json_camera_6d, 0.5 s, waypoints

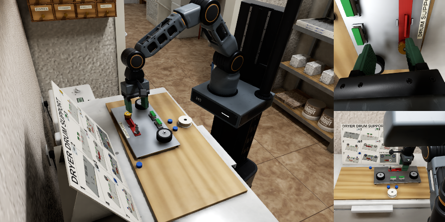R -118 -18 995, 2 89 46, -84 26 -47, 56. Camera 657, 6 -81 -58
{"arm": {"position": [-0.118, -0.018, 0.995], "rotation": [0.541, 0.375, -0.753, -0.841, 0.261, -0.474], "gripper": 0.056}}

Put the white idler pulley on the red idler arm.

{"arm": {"position": [0.015, -0.017, 0.995], "rotation": [0.328, -0.115, -0.938, -0.929, 0.142, -0.343], "gripper": 0.070}}
